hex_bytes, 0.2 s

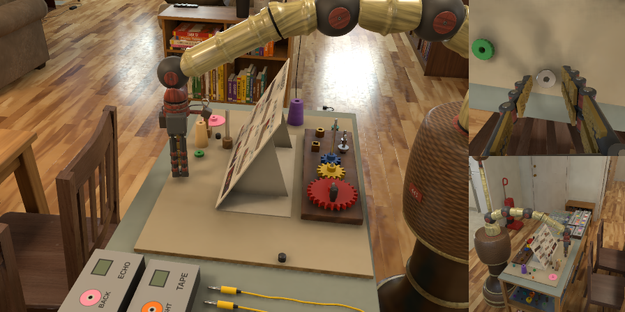R -149 707 1072, 0 100 1, 6 0 -100, 46. Base. Camera 751, 0 53 85, 100 0 0

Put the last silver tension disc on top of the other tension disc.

7FB7FF8697F97F9800A72800800800
